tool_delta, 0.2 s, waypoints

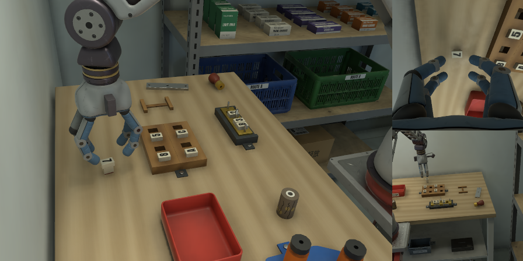R -143 424 543, 0 100 0, 88 0 47, 44, tips 18 -30 146, 18 30 146, -18 30 146, -18 -30 146. Base. Camera 1299, 4 57 82, 100 -6 0

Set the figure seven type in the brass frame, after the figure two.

R499500518500500500499t500499500i500500500m500500500r500501500 B500500500
